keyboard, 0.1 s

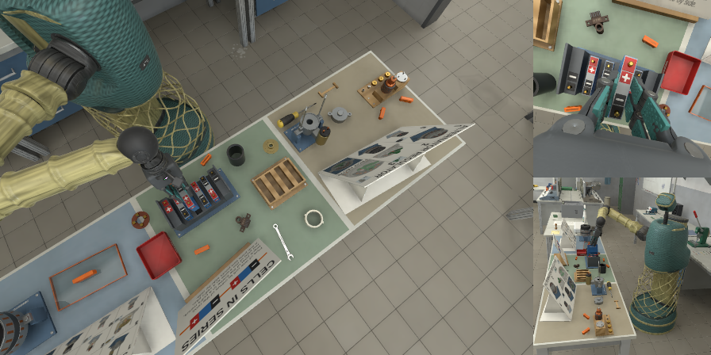R -259 768 196, 16 96 -24, -82 -1 -58, 22. Base. Camera 960, 1 95 30, 100 -1 0

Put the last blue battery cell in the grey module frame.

> f10 x22
